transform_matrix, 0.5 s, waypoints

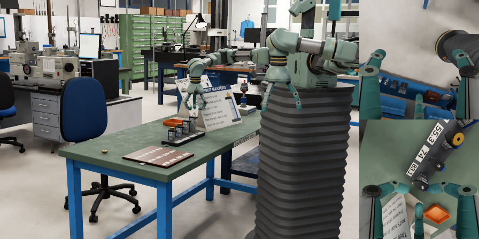R 446 -383 141, 0 0 -100, 69 -73 0, 43, tips 0 -30 132, 26 15 132, -26 15 132. L 423 418 304, 0 0 -100, 0 -100 0, 142, tips 0 82 147, 71 -41 147, -71 -41 147. Base. Camera 1227 1741 582, -30 -93 -22, -95 31 1
right matrix: 0.726 0.687 0.004 0.446 0.687 -0.726 0.001 -0.383 0.003 0.002 -1.000 0.141; gripper: 0.043; thumb: 0.000 -0.030 0.132; index: 0.026 0.015 0.132; middle: -0.026 0.015 0.132
left matrix: 1.000 0.000 0.000 0.423 0.000 -1.000 0.001 0.418 0.000 -0.001 -1.000 0.304; gripper: 0.142; thumb: 0.000 0.082 0.147; index: 0.071 -0.041 0.147; middle: -0.071 -0.041 0.147
base: 0.000 0.000 0.000

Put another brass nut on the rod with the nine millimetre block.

right matrix: 0.726 0.687 0.002 0.448 0.687 -0.726 0.001 -0.383 0.002 0.001 -1.000 0.139; index: 0.025 0.015 0.132
left matrix: 1.000 0.001 -0.001 0.425 0.001 -1.000 0.001 0.418 -0.001 -0.001 -1.000 0.303
base: 0.058 -0.002 0.167
